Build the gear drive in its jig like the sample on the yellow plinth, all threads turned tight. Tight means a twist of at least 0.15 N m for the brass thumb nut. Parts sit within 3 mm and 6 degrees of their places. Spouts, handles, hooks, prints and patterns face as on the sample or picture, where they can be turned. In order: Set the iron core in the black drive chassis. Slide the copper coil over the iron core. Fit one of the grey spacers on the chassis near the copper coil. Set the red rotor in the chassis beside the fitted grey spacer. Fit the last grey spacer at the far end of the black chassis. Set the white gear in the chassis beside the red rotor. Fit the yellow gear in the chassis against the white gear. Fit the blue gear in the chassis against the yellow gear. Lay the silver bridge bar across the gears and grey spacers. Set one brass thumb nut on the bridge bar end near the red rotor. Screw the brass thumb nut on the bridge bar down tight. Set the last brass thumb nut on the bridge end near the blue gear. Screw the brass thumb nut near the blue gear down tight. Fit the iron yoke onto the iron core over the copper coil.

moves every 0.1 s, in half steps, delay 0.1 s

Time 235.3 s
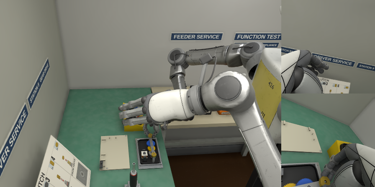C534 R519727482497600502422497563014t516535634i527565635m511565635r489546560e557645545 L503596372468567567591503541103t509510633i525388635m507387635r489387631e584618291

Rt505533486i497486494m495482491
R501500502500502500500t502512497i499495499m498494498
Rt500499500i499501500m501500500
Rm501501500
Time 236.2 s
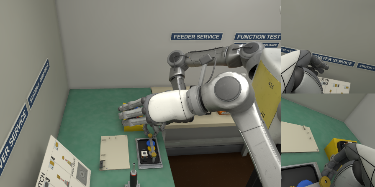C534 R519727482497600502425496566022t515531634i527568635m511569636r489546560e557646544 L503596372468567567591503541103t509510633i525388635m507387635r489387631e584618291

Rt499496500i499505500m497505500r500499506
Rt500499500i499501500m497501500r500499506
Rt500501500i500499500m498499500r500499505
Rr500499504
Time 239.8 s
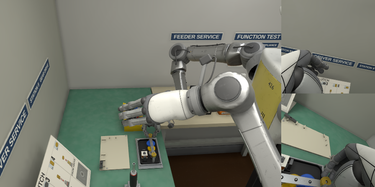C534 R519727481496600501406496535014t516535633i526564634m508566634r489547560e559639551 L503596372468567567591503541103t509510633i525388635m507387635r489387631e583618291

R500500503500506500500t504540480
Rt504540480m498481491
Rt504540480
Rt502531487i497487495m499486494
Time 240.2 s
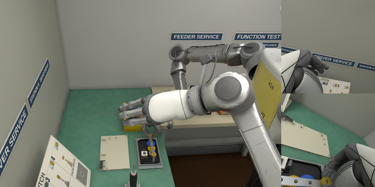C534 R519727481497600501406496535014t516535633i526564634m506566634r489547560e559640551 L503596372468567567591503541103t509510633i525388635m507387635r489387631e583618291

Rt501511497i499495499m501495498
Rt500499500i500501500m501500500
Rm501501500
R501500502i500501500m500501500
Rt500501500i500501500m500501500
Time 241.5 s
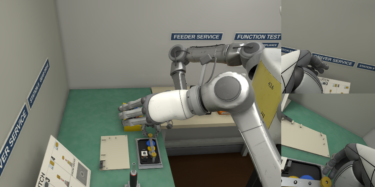C534 R519727481496600501407496536030t515527634i526574636m507574636r489543571e559640551 L503596372468567567591503541103t509510633i525388635m507387635r489387631e584618291

Rm500501500r500500501
R501496502
R501488502e494486500
R499478498t500502500i500498500m500497500
R476474484497494500500t501507499i499497499m499496499
R449474467493488501500t500502500i500498500m500498500
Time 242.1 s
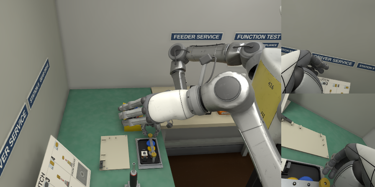C534 R517723480496600500406497535027t515529634i526572635m507572635r489543571e558637551 L503596372468567567591503541103t509510633i525388635m507387635r489387631e584618291

R424482454491484502500e475484474
R415492446490480503500e470486465
R410496443488478502500e471492459
R411496444487480503500e474496459
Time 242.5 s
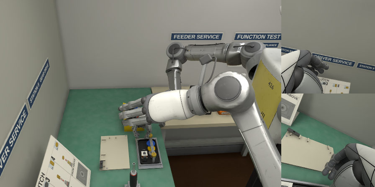C534 R502722471496600494403498524026t515530634i526572636m507572636r489543571e552634544 L503596372468567567591503541103t509510633i525388635m507387635r489387631e583618291

R411496444487480503500
R413498443487478503500
R411496444487478503500
R410498446487480503500e474508438
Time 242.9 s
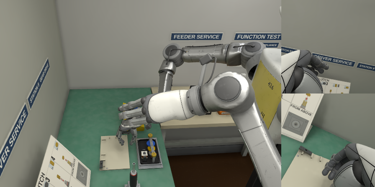C534 R481721457497599484400498507026t515530634i526572636m507572636r489543571e547635535 L503596372468567567591503541103t509510633i525388635m507387635r489387631e584618291

R410500446487480503500e473506431
R412504446488480505500e475512424
R422516451490482503500
R434526459490486503500
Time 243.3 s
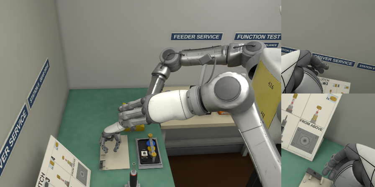C534 R464723446499597477400498495026t515530634i526572636m507572636r489543571e541636520 L503596372468567567591503541103t509510633i525388635m507387635r489387631e584618291

R462538477
R489544493498498504500
R503534503
R504518505
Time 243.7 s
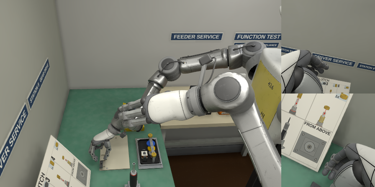C534 R457730442499597474401496490026t515530634i526572636m507572636r489543571e542643512 L503596372468567567591503541103t509510633i525388635m507387635r489387631e584618291

R503506503
R503502500500500500500
hold
hold
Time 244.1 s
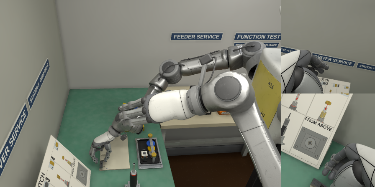C534 R457732442499597474401496490026t515530634i526572636m507572636r489543571e542644511 L503596372468567567591503541103t509510633i525388635m507387635r489387631e584618291

hold
hold
R505498503
R505496503
hold
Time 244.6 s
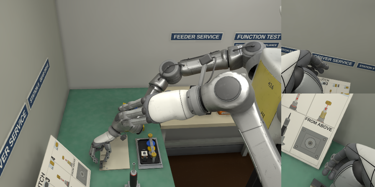C534 R457732442499597474401496490026t515530634i526572636m507572636r489543571e542644512 L503596372468567567591503541103t509510633i525388635m507387635r489387631e584618291

hold
hold
R503506503
R503514503501502502500
R503522500
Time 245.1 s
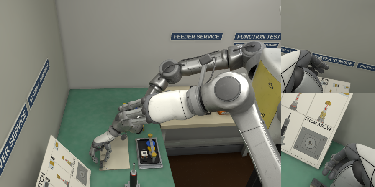C534 R457733442499597474401496490026t515530634i526572636m507572636r489543571e543646511 L503596372468567567591503541103t509510633i525388635m507387635r489387631e584618291

R503522500t500502500i500498500m500498500
R503518500501500502500t501505500i500494500m500494500
R503512503
Rt501505500i500494500m500494500
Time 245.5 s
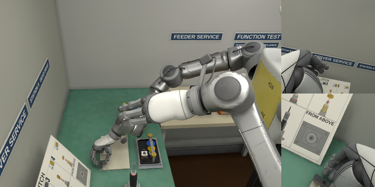C534 R457737442498597475401495490019t516533634i526568636m507568636r489543571e544649509 L503596372468567567591503541103t509510633i525388635m507387635r489387631e584618291

R504500502500500500500t501504500i500494500m500494500
Rt501504500i500494500m500494500
Rt500502499i499497499m499498499
Rt501509497i498495498m499496497r500500498
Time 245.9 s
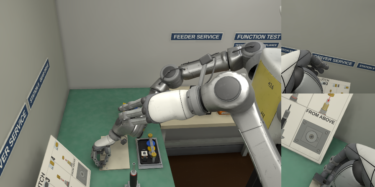C534 R457738442498597475401495490012t516536635i527564637m507564637r489543571e544650509 L503596372468567567591503541103t509510633i525388635m507387635r489387631e584618291

Rt501515495i498492497m499493496r500500497
R504494502t502517494i498491496m500492496r500500497
R504486502t501517494i498490496m500491496r500500497
R503472503t501516495r500500497e488474502
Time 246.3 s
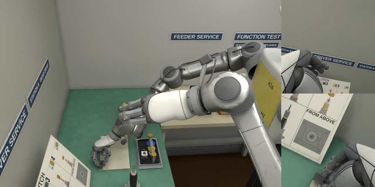C534 R457738442498597475401495490010t516537634i526563635m507563635r489543568e544649509 L503596372468567567591503541103t509510633i525388635m507387635r489387631e584618291

R503462503t501516495r500500497
R503468503t501516495i499491497r500501497
R503482500t501517494r500501497
Rt501517495m499492497r500501497
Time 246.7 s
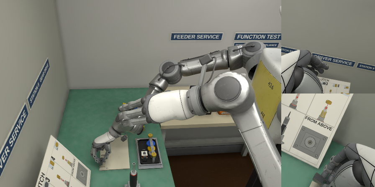C534 R457732442498597475401495490010t516537634i526563635m508563635r489544564e542644511 L503596372468567567591503541103t509510633i525388635m507387635r489387631e584618291

R503496503t501517495r500501497
Rt501517494
Rt501517494r500501499
R504496502t501517494r500502499
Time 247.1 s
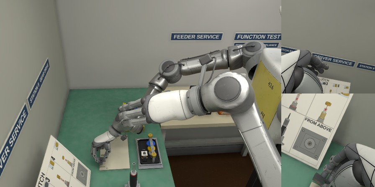C534 R457731442498597475401495490010t516537634i526563635m507563636r489545561e542643512 L503596372468567567591503541103t509510633i525388635m507387635r489387631e584618291

R504484502t501516494
R508472504t501516494
R532462510503500500500t501516494
R560456515508500501500t501516495
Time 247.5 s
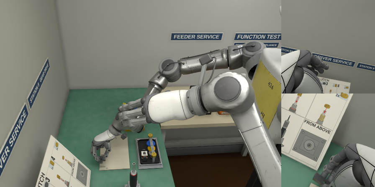C534 R458728442498597476401495490010t516537634i526563635m507563636r489547560e542640516 L503596372468567567591503541103t509510633i525388635m507387635r489387631e584618291

R586466521511500501500t501516495e506468560
R602482524513500502500t501516495e512480558
R607494527513500502500t501517494e517488554
R608498526514500501500t501517494e516494544
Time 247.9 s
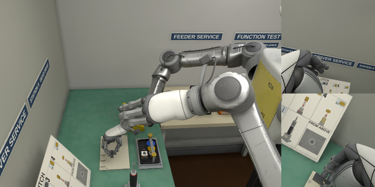C534 R479722447495599485401493491010t516537634i526563635m507563635r489547560e545636529 L503595372468567567591503541103t509510633i525388635m507387635r489387631e584618291

R608502526514500501500t501517494e517498538
R608502526514500501500t501517494m499492496e514498532
R604504527513498500500t500517494
R599510524513498500500t500517494
